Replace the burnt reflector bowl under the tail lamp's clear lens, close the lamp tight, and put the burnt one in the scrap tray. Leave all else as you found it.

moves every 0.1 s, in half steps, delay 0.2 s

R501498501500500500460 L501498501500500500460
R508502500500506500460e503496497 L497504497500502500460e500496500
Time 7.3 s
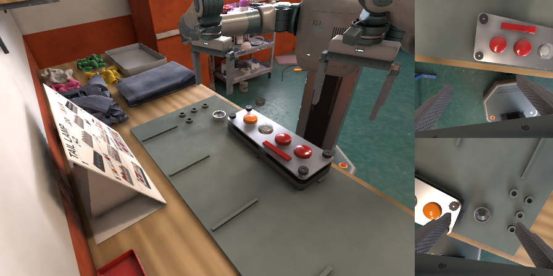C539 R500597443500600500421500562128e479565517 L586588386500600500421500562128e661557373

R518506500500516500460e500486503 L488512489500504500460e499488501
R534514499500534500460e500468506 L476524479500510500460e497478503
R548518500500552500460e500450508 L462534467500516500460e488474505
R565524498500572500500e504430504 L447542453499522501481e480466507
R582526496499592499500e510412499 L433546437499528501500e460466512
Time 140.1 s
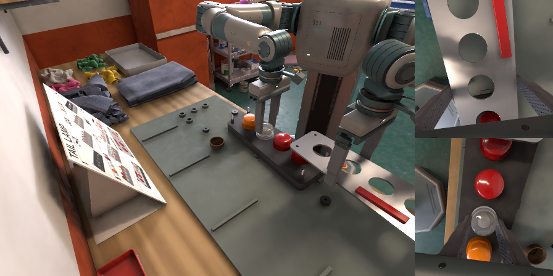C539 R542619410500600500419500441048e500547484 L582611353500600500417500444122e664558373

R500498503499500499520
hold
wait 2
R501494504
R501486504
R500474503e506482497
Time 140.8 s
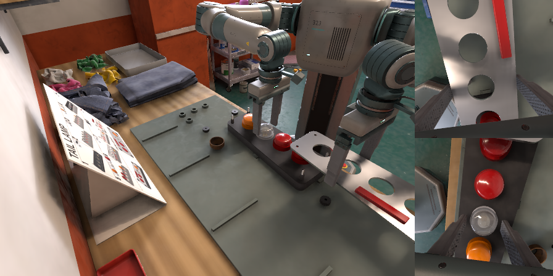C539 R542619410500600500419500441068e500547484 L582611353500600500417500444122e664558373

R500462503
R490460507500492500500 L497496508
R472462514499478501500 L488494519
R446472527500458500500 L475492535
R420480540500440500500 L465490553
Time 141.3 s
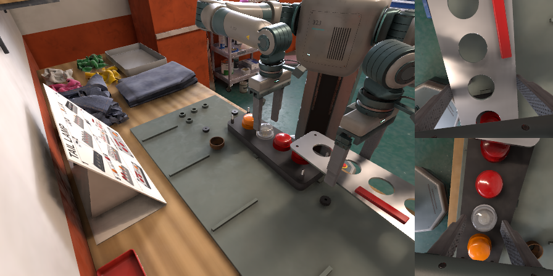C539 R542613410500600500421500439068e500543485 L582611353500600500417500444122e664558373

R401486548500422500500 L452490570
R388490555500404500500e449516572 L442490585
R385492558500392500500e452518572 L437490594
R386494556500384500500e456518571 L435492596
R389496553499382501500e461522564 L435492596
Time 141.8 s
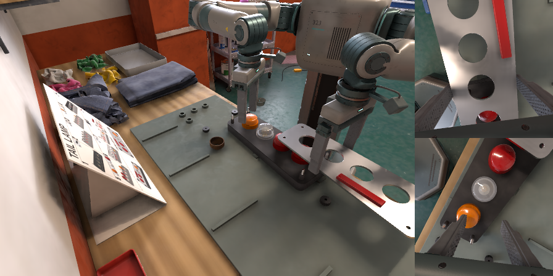C539 R523610418501600500462500407068e489545499 L573610366500600500417500444123e655558374

R394498552499384501500e465520563 L435494596
R395498551500388503500 L434496600
R401500548500396503500 L431498602
R413500543501408501500 L429500607
R432500535500424500500 L431504602
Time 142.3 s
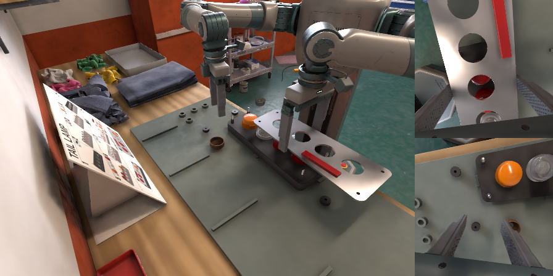C539 R499609429500600500545500410068e481549513 L558610386500600500417500444123e640557378

R449498524500442500500 L437506594
R472498514499462501500 L449510578
R488498508500480503500 L460514560
R497498503 L475514538
L490514519
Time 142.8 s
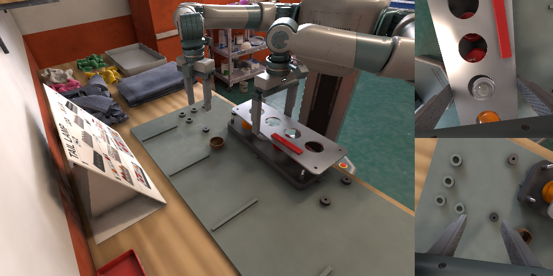C539 R486610434501600500581499441068e479552519 L544611406500600500417500444123e624557385

R503498500500500500500 L500510506
hold
L503500500
hold
hold
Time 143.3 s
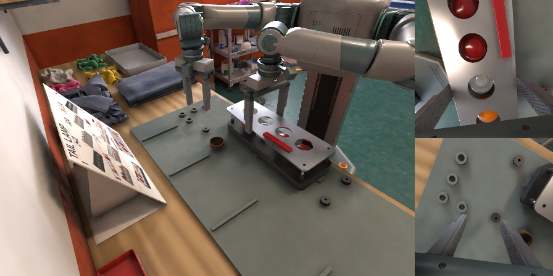C539 R486610435500600500582500442068e479552519 L541614409500600500417500444122e622559386

L503498500
hold
R504496499 L504498499
R506496497 L506498497
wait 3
L503504500
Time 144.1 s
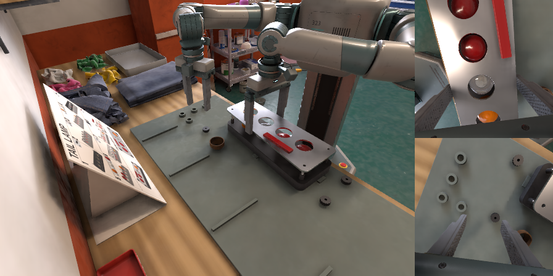C539 R486610434500600500582500442068e479552519 L541615409500600500417500444122e623559386

L503512500e500504500
L503516500
L503512500
L503508503
L503508503
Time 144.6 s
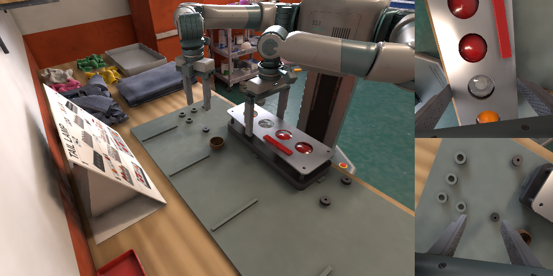C539 R486610434500600500582500442068e479552519 L541617409500600500417500444122e623559385

L503508500
L503508500
L503508500
L503508500
hold
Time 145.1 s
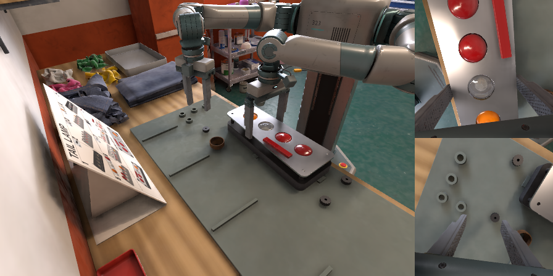C539 R486610434500600500582500442068e479552519 L541619409500600500417500444122e623561385

L503502500
hold
hold
hold
L504506502
L504514502
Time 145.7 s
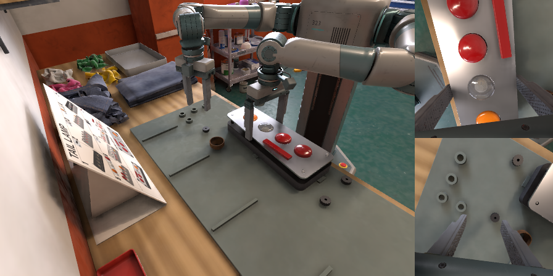C539 R486610434500600500582500442068e479552519 L541621409500600500417500444122e623561385

L503514500
L501508501
hold
L501500501
hold
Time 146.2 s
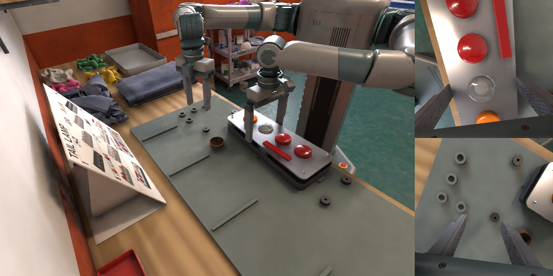C539 R486610434500600500582500442068e479552519 L542623409501600499417500444123e623563385

hold
R503498500500500500474 L503502500501500501514
hold
hold
hold
L501494501
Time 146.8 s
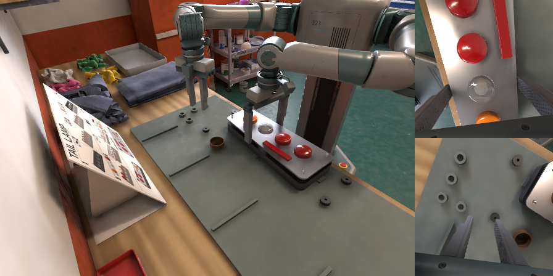C539 R486610434500600500582500442042e479552519 L541624409500600500417500444128e623563385

L501488501
L501480501
L503474500
L503464500
L503454500
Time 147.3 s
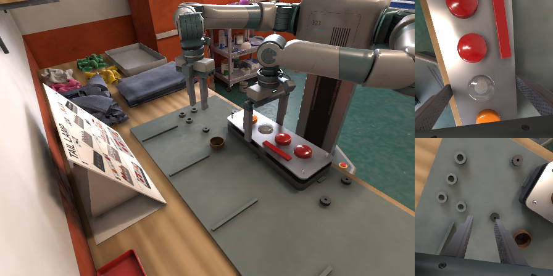C539 R486610434500600500582500442042e479552519 L541621409500600500417500444128e623562385

L509450495500478500500
L521454484500440500500
L537464467500404500500
L554474449500384500500
L570480434500374500500
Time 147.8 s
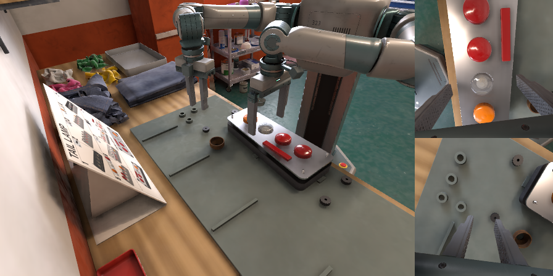C539 R486610434500600500582500442042e479552519 L544612406500600500436500423128e625556384

L582484421500368500500
R506500497 L590488414500364500500
R512504489500498500500e505500485 L593492412500362500500
R518510478e510498472 L593496412500360500500
R526518466500496500500e513504461 L593500412500358500500
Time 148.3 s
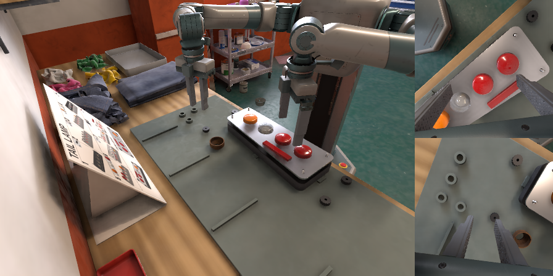C539 R487610434500600500582500442042e479552518 L561609390500600500527500404128e644555377

R527526465 L593502412500358500500
R523534471500496500500 L593506412500360500500
R515538484 L589510417500364500500e584502489
R507540493 L581512425500368500500e574504493
R503532500 L566516438499372499500e555504496
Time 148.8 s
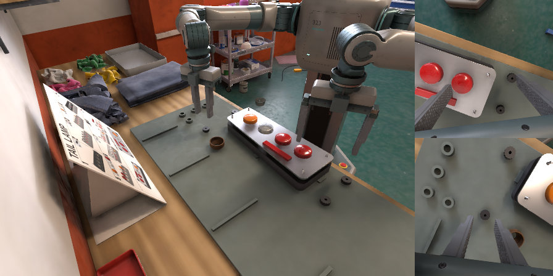C539 R491616427501600500583500444042e481554512 L580610371499600500597501475128e665555373

R500522503 L551522452500376497500e541508498
L534530469501400499500
L518536484500438500500
L509536495
L503532500
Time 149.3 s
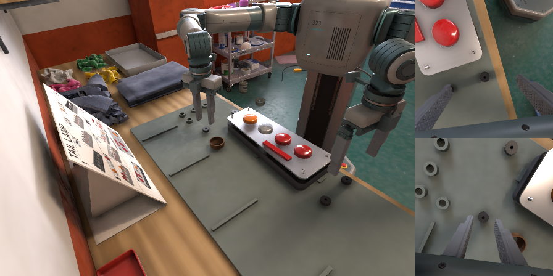C539 R492621427500600500583500444042e481556512 L591616361500600500585500553128e675556373

L501522501
L500514503
L500506503
hold
hold
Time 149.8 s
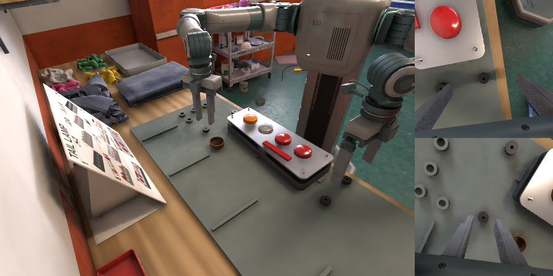C539 R492621427500600500583500445042e481556512 L591621361500600500583500556128e676559372

hold
hold
hold
R500498503 L498496504
hold
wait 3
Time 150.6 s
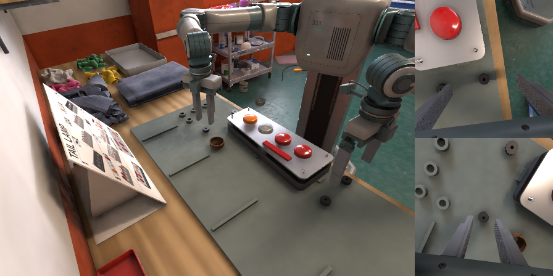C539 R491621427500600500583500445042e481556512 L591621362500600500583500556128e675559372

R501512501 L501510501500500500460
R501524501 L503522503500500500460
R500540503 L503540503500500500460
R500548503 L501548501500500500460
R500546503 L500546503500500500460
R501534501 L500534503500500500489
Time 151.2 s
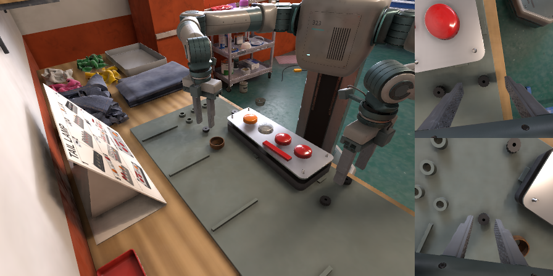C539 R491627427500600500583500444042e481560512 L591627362500600500583500556053e675562372

R501520501 L501520504
R501510501 L501510501
hold
hold
hold
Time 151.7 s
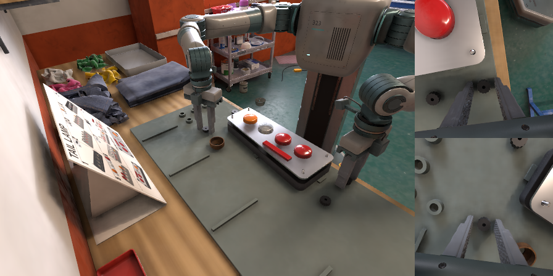C539 R491632427500600500583500444042e481563512 L591632362500600500583500556042e675564372

hold
R501498501500500500460 L501498501500500500460
R501498501500500500460 L501498501500500500460
R501498501500500500475 L500498503500500500460
hold
L500498503
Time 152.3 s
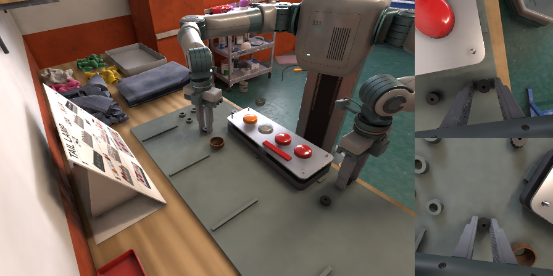C539 R491632427500600500583500444024e481563512 L591632362500600500583500556042e675564372

L501498501499500501490
R500492503 L501492501499500501490
R500482503 L501482501499500501490
R501468501 L501468501
R501456501 L501456501
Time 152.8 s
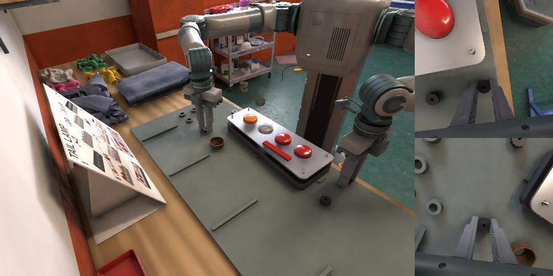C539 R491632427501600500583500444024e481562512 L591631362500600500583500556024e676564372

R503448503500496500500e505468493 L500450503500498500500
R505444503500490500500e505470493 L498448504501494499500
R517440504500478500500e506466492 L495444510501486499500
R531434505500464500500 L492440515500476500500
R552434504500452500500 L484438527499468499500
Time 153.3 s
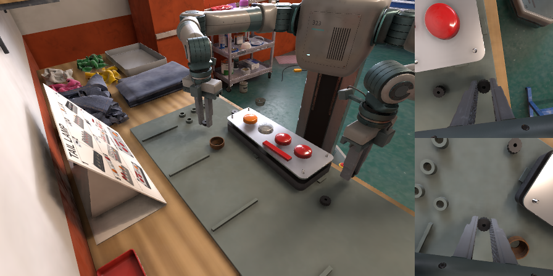C539 R492622427500600500585500447024e481556512 L591622362500600500582500557024e675559372

R575440505500440500500 L472438541500462500500
R590456508500436500500 L463450552500460500500
R593476508500438500500 L457468557500460500500
R582494507500450500500 L463490552500468500500
R565510506501462499500 L471508542500476500500e466494504
